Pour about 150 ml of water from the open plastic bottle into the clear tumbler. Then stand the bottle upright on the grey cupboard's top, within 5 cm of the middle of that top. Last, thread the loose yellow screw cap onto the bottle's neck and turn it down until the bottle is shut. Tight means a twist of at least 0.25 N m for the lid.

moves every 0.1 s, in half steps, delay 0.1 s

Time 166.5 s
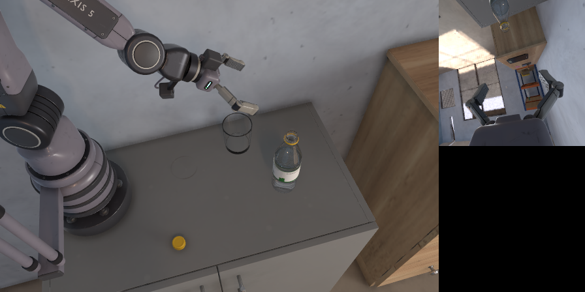C555 R507617361580558516482498598092

hold
R502510498509506505500
R505526497525516512500
R507544493540526518500
R509558491551536524500
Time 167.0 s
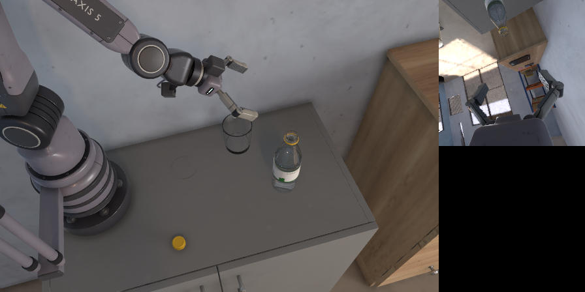C555 R508619361579559516488489599092

R512568490558542529500
R514574486560544531500
R515574482558544533500
R517576482560546535500
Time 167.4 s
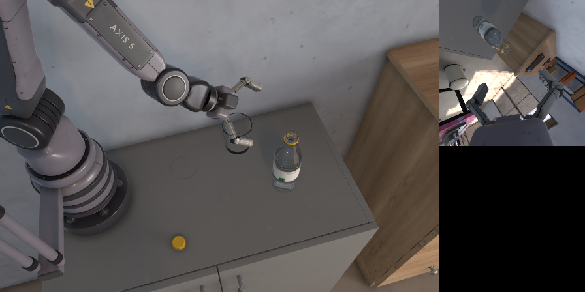C555 R510633359572567521520452585092

R517574482558548535500
R517576480558548535500
R517574482556548532500
R516572484556548534500
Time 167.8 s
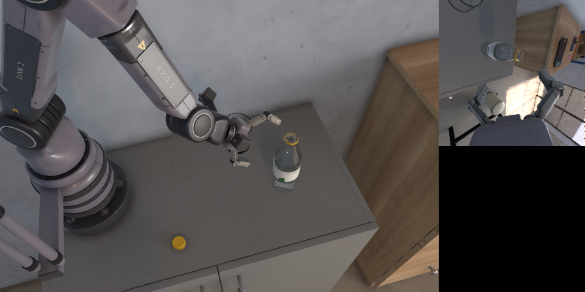C555 R514651354561573530562432540092

R516570486557548537500
R516568488557546537500
R515564494557546537500
R516556498557544537500
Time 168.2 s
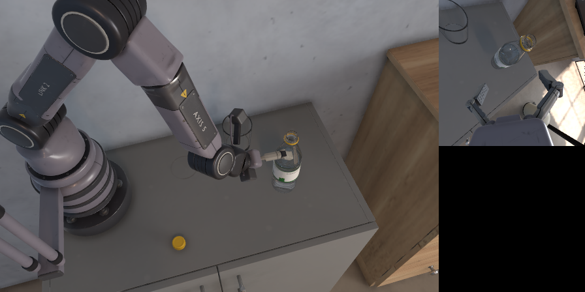C555 R517664352554574540582443495092

R518550505557540539500
R517542509555538540500
R514532512547532535500
R510520514536524528500
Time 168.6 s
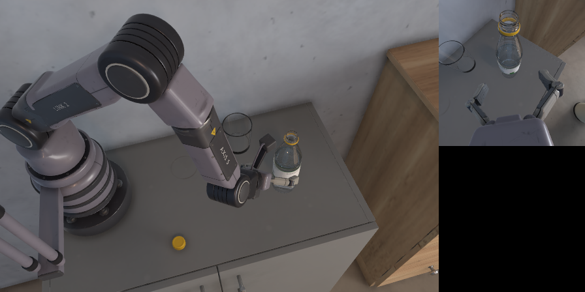C555 R521676353547568556585483449092

R507510509524514518500
hold
hold
R500500500500500500500
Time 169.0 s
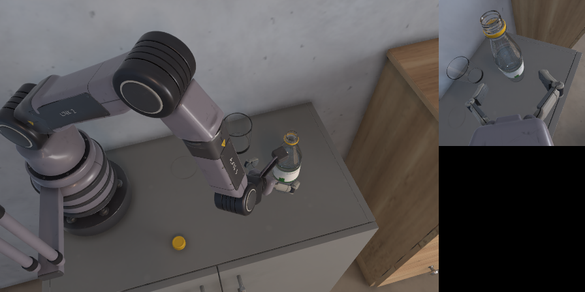C555 R522678354545564562581500441092

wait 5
R508514513
R518530527
R525542536
R529544539
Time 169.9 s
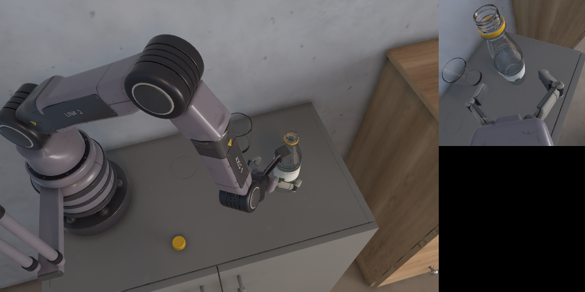C555 R524681357545564562581500441092

R527540536
R522532531
R515524522
R510516514
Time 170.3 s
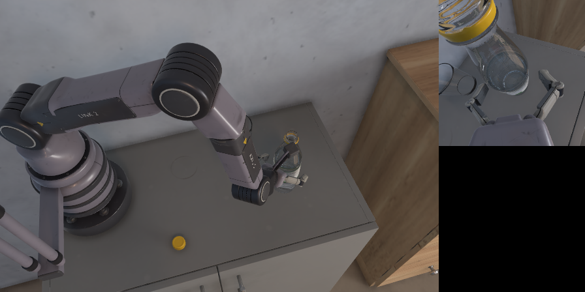C555 R530690365545564562581500441092

R505508507
hold
hold
R500500500500500500464
hold
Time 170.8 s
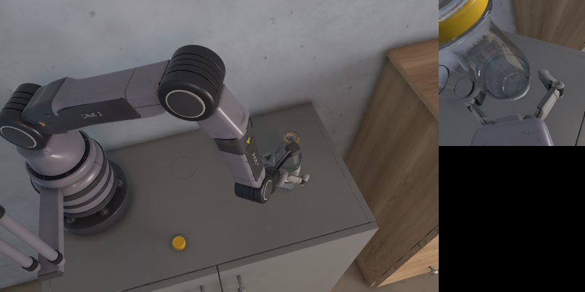C555 R531692367545564562581500441092

hold
hold
hold
hold
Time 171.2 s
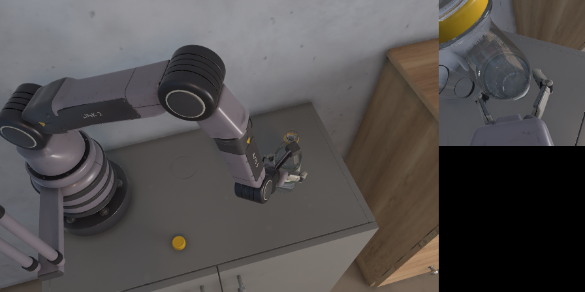C555 R531692367545564562581500441071

hold
hold
hold
hold
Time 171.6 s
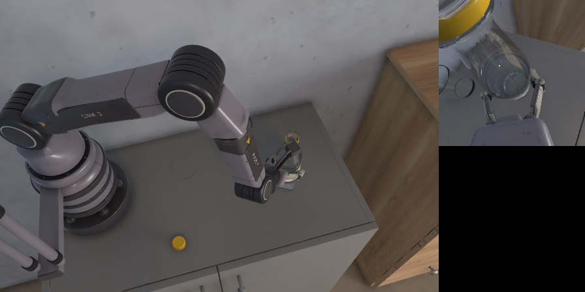C555 R531692367545564562581500441059

R500480500500500500496
R500460500
R502450500
R498454500
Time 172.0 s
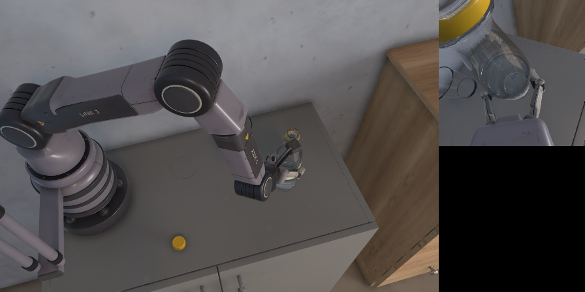C555 R531688367545564562581500441059

R500470500
hold
R500496500
hold
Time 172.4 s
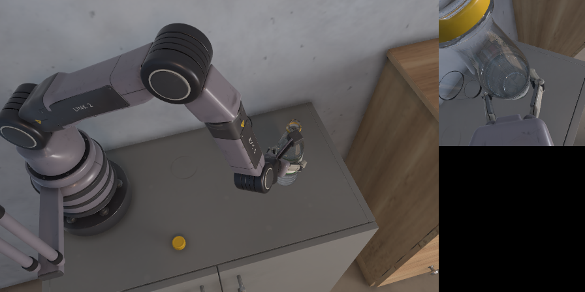C555 R531682367545564562581500441058

hold
hold
hold
hold
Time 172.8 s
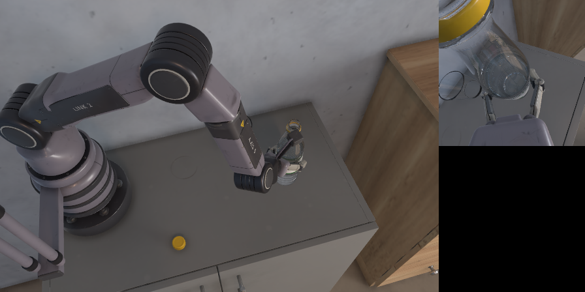C555 R531682367545564562581500441058

hold
hold
R498504512493500491500
R497510524486500482500
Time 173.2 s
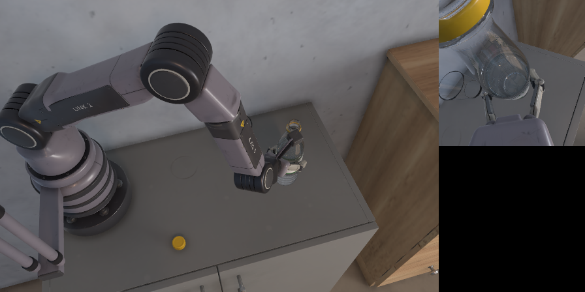C555 R531682367545564562581500441058

R494512527483500475500
R492510527480500471500
R494510525478500469500
R495510521476500470500
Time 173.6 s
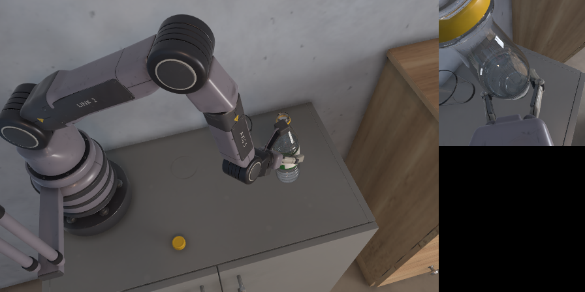C555 R530684372556562554579479442059

R495508518476500470500
R495506518476500468500
R498506516478500469500
R498504514478500469500
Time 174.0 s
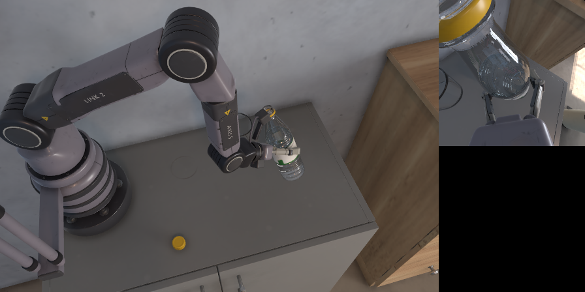C555 R529686376570557544571453448059

R498504514476500468500
R498504512476500468500
R501502510478500469500
R499502510478500471500
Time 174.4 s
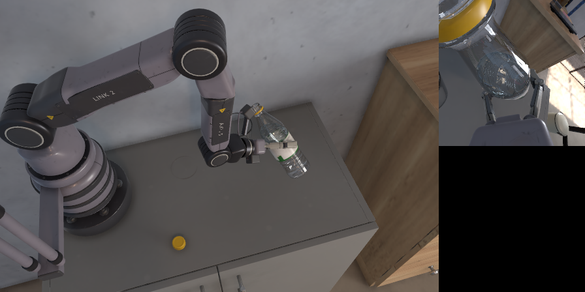C555 R529687379582546534557430458059

R499502508478500471500
R499500504476500468500
R504498501478500469500
R507498497478500471500
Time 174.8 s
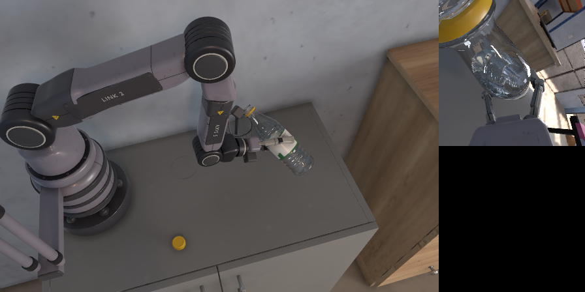C555 R529688380590534528542415469059

R509496495482500473500
R507494497487500480500
R502496498492500489500
hold
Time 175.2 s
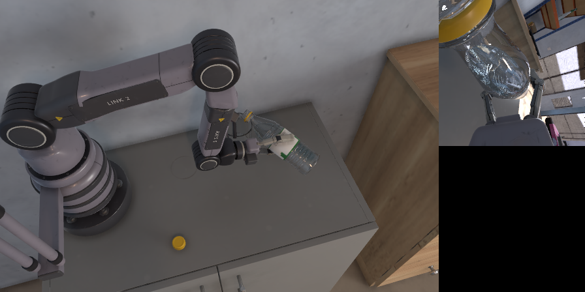C555 R530687380595519524523404482059

hold
hold
hold
hold
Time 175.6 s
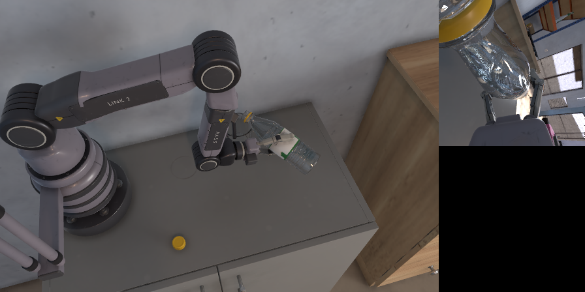C555 R530687380596516524520403485059

hold
hold
hold
hold
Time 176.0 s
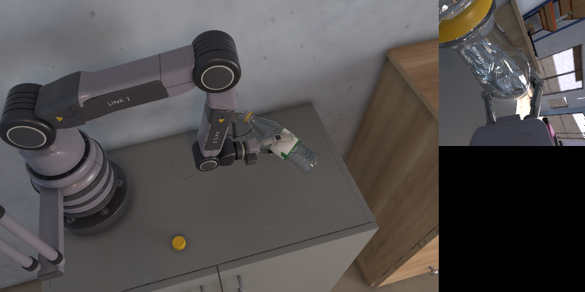C555 R530687380596516524520403485059

hold
hold
hold
hold
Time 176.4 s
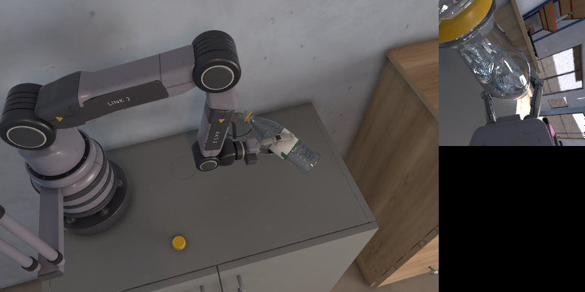C555 R530687380596516524520403485059

hold
hold
hold
hold
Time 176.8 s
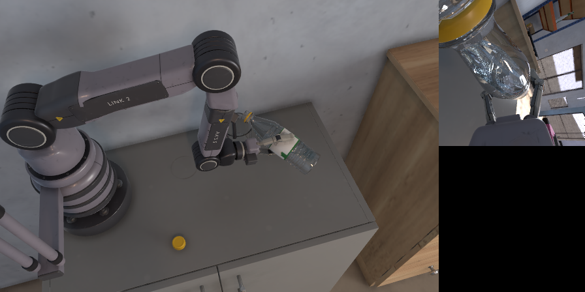C555 R530687380596516524520403485059

R500494500497500493500
R502492498494500489500
R502490498490500486500
R502490498490500486500
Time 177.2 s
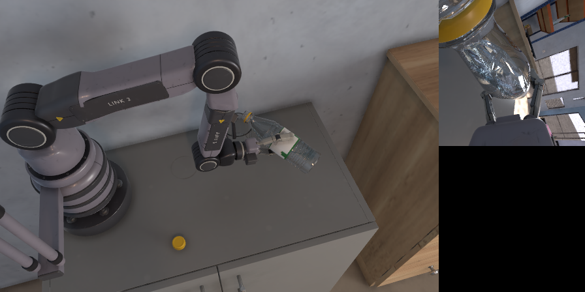C555 R530686379596513524517402487059

R500490500492500489500
R500490500492500489500
R500492500
R500494500497500495500
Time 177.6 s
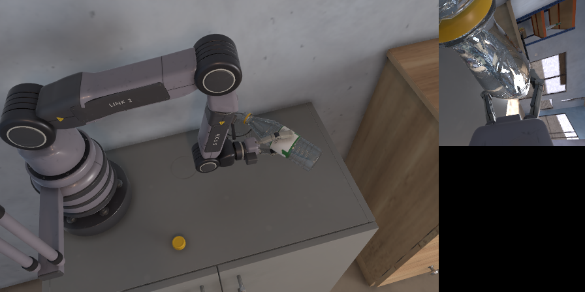C555 R530684379597506523508400494059

hold
R500498500
R500498500500500498500
hold
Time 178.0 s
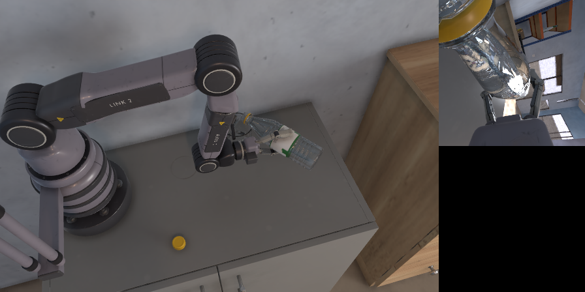C555 R530684379597505523506400496059

R500498500498500498500
R500496500
hold
hold
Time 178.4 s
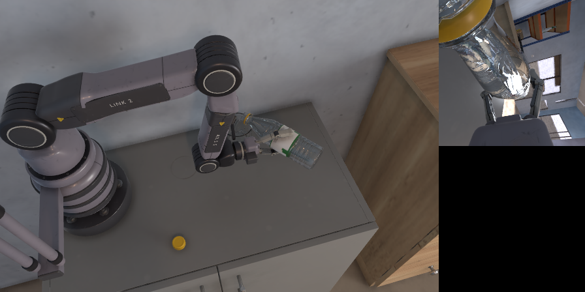C555 R530683379597504523505400496059

R500498500498500498500
hold
R500498500
hold
